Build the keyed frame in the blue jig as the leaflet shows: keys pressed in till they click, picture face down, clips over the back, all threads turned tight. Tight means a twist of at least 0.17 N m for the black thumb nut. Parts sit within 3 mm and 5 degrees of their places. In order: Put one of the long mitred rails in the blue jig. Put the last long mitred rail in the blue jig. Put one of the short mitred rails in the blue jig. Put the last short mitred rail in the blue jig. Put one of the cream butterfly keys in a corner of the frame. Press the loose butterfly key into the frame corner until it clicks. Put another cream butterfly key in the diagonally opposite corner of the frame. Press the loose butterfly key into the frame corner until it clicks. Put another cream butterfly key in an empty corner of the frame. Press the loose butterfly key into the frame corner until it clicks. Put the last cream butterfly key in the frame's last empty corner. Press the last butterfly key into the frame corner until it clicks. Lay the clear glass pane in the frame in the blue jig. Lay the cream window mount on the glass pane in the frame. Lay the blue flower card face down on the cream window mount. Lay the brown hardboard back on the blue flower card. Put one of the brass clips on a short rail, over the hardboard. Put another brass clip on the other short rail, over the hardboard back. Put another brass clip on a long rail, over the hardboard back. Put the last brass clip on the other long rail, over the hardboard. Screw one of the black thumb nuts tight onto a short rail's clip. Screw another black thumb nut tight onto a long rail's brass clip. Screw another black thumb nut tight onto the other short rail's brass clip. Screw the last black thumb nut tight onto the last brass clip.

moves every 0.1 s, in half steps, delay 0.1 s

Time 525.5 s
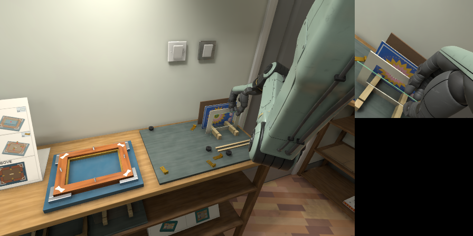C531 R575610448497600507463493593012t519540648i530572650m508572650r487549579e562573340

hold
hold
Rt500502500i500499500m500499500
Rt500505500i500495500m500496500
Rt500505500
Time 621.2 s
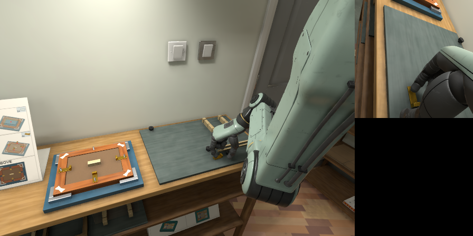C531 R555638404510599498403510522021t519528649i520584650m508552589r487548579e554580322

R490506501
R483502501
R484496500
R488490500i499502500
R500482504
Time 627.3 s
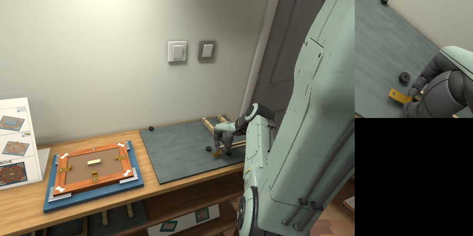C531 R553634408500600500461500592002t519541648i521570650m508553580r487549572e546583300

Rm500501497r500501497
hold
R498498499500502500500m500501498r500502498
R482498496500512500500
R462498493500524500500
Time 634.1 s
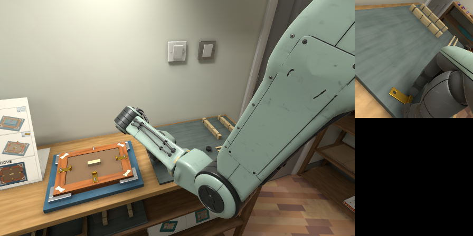C531 R491640398500600500582500558005t520538648i521572651m508552590r487548579e529580316

Rt500501500i500497499
Rt500505499i501493498m500500498r500500499
Rt501510497i502488496m500499496r500500496
Rt501512496i502487495
R498500499t501513497i502487496m500500496r500500496
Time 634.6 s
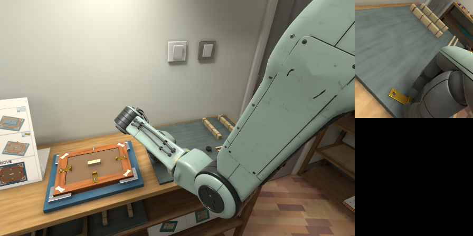C531 R491640398500600500582500558002t520539648i522569650m508552587r487549577e529580316

R500486500t501512497m500500496r500500497
R499472502m500500496r500500497
R500466500500502500500m500500496r500501497
R500468500
R500480500m500500496r500501497
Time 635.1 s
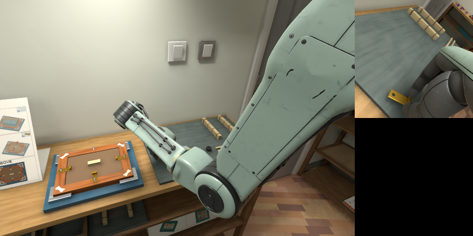C531 R491635398500600500582500557002t519539648i522569650m508552581r487549572e529580316

hold
Rt502513496m500501497r500501497
hold
R500502500
R503512499505498503500m500501499r500501499
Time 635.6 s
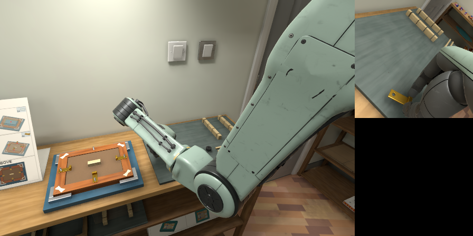C531 R491633398500600500582500557002t519540648i522569651m508553577r487551568e529580317

R505522499509498505500
R505528499507498504500
R503526499
R500520500502500501500
R500512500
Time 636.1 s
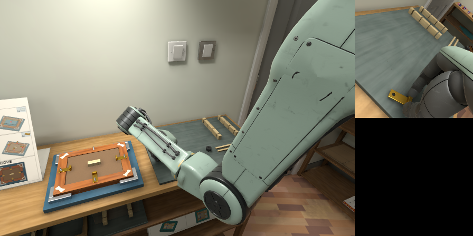C531 R491639398497600504581500559003t519540648i522569651m508554576r487552567e532581314

R500506500
hold
hold
Rt501506498i501493498
Rt500499500i500499500
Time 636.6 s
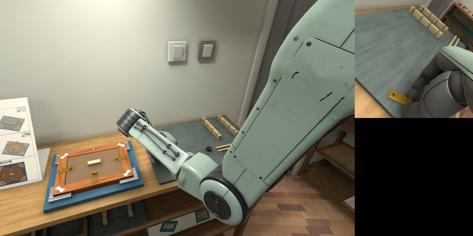C531 R491640398497600505581500558003t519540648i522569651m508554576r487552567e532581314

Ri500501500
hold
Rt501500500i500501500
Rt500499500i500501500
Rt500495500i499505500m500500501r500500501
Rt500492500i498511499m500501504r500498506
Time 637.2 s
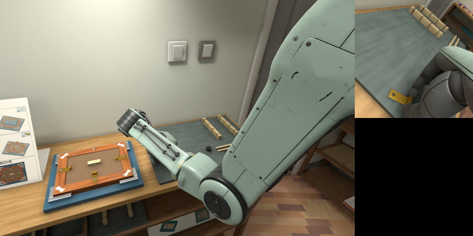C531 R491640398497600505581500558006t519537649i522571651m508554576r487552567e532581314

Rt500495500i498509499m500499508r500497508
Rt500499500i499504499m500499505r500497508
Rt500502500m500499507r500499506
Ri500499500m500498505r500500504
R500490500
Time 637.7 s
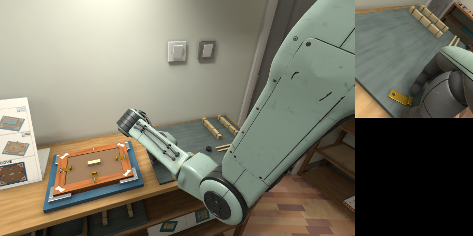C531 R491640398497600505581500558016t519532649i520580650m508553584r487548577e532581314

R500474500m500500503
R496462495498498499500r500500501
R492454486497494498500
R487460478495492497500
R483480473493492496500
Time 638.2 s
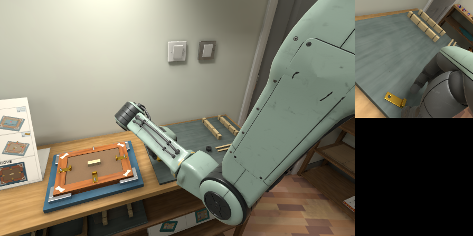C531 R491633397497600504580500560014t519533649i520580650m508552589r487548580e532581313

R486496480493492496500
R494500491497496498500
hold
hold
R508510517500502500500
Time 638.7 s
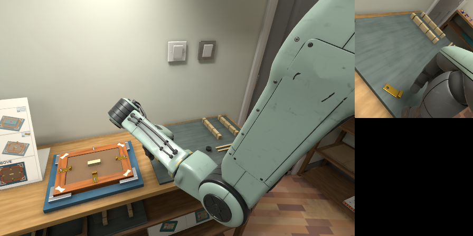C531 R488630393500600500577500564014t519533649i520580650m508552589r487548580e531581313

R514522530500504500500
R512532526
R508536517
R505536508
R502530501
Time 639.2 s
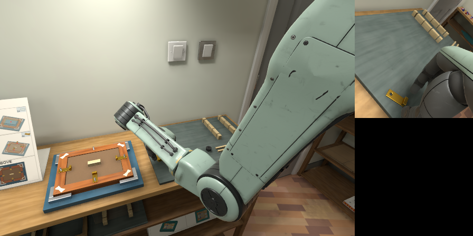C531 R491638398500600499578500563014t519533649i520580650m508552589r487548580e531580315

R501516498
hold
R500502500t500501500
Rt501506499i501495499m500500499r500500499
Rt501511498i501491498m500500496r500500496
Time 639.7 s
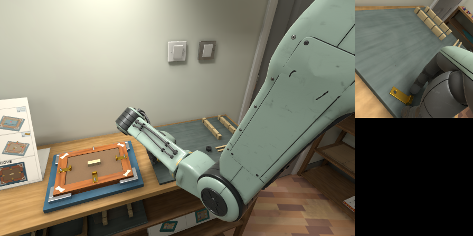C531 R491640398500600500578500563014t519533649i520580650m508552589r487548580e531580315

Rt501512497i501489497
R500498500t501509498i501492498m500500496r500500496
R500484500m500500496r500500497
R500470500i501494499m500500496r500500497
R500464500t500507498i501493498m500500496r500501497
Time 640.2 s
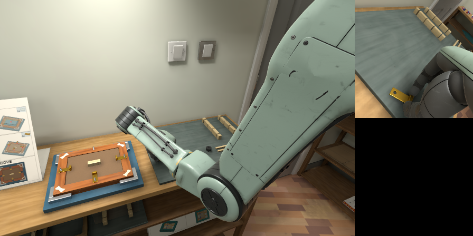C531 R491637398500600500578500563002t520542647i521573648m508552582r487548573e531580315

R500468500m500500496r500501497
R500482500t501508498i501492498m500500496r500501497
Rr500501497
Rm500501498
Rt501508498r500501498
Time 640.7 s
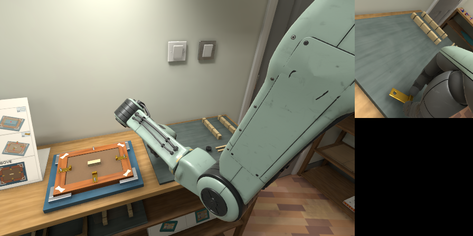C531 R491633398500600500578500563001t520542647i521572649m508552577r487550569e531580315

R500500500500498500500
R499500502500482500500
R499500502497462501500
R497500501496450502500
R497502501498444503500
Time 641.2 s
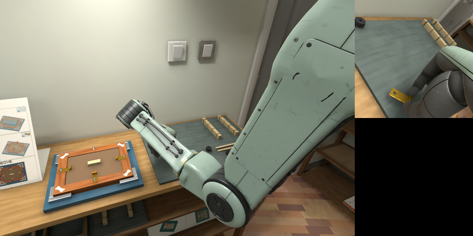C531 R490633398500600498565502576002t520542648i521572649m508553576r487551568e533581313

R497502501496442502500
R496502502497442501500
R496502502497444501500
R496502502497444501500
R496500502497442501500
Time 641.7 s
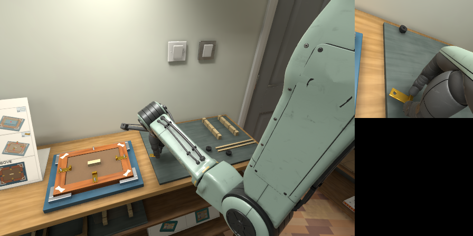C531 R489634399501600494516505599002t520542648i521572649m508553576r487551568e542582305

R497502501497442501500
R496502502497444501500
R496502502496444500500
R495502501497442498500
R495502501497442498500
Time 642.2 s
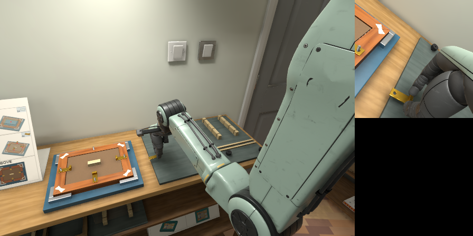C531 R488634399505600492462509592002t520542648i521572649m508553576r487551568e544582303

R496502502497444498500
R496502502497444498500
R496502500498442496500
R495500501499442497500
R497502501498442496500
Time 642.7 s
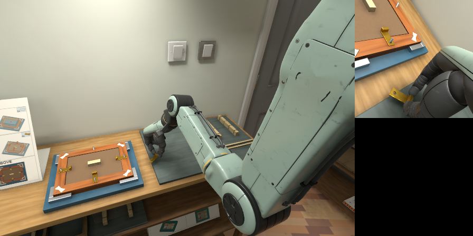C531 R487635399512599495420512559002t520542648i521572649m508553576r487551568e542582309

R497502501498444496500
R496502500499444497500
R496502500499442497500
R496502500500442496500
R496502500500444496500
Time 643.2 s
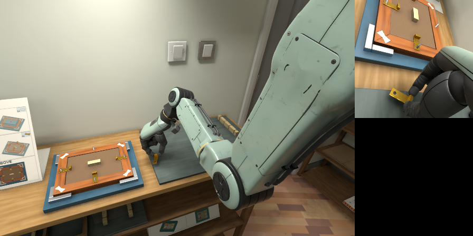C531 R486635400516599502402515508002t520542648i521572649m508553576r487551568e539580320

R496502500500444496500
R496500500500442496500
R497500501500442496500
R497502501500444496500
R498502499502444497500t502509498i501491498m500501499r500501500
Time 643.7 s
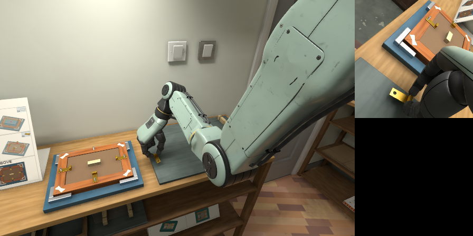C531 R485636400515598514415520451002t520542648i521572649m508553576r487551568e533576333

R498502499502444497500
R498502499502444497500
R498502499504442498500t501510497i501489497
R497500501503442499500
R497500501503444499500
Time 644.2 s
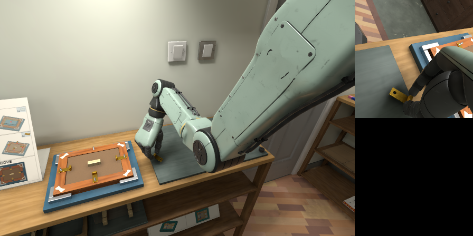C531 R484637400508597523449523417002t520542648i521572650m508554575r487552567e529574338

R497502501504444498500
R500502500504444498500
R499502502503448499500
R499506502500456500500
R499510502493472496500
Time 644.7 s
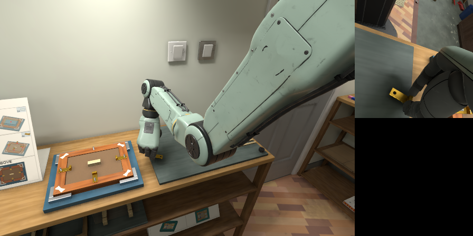C531 R483638401494596526500526403002t520542648i521572650m508554575r487552567e523571341

R499512502488488493500
R498510503486496492500
R498506503486498492500
R498502503485498493500
R499502502484496492500
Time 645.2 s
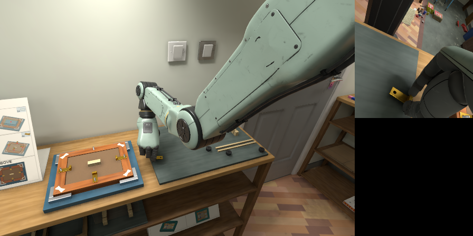C531 R483640401499599515508515401002t520542648i521572650m508554575r487552567e519566348

R499502502484496492500
R498504503486496492500e472450546
R498504503486496492500
R500502500490498494500
R500502500495500497500
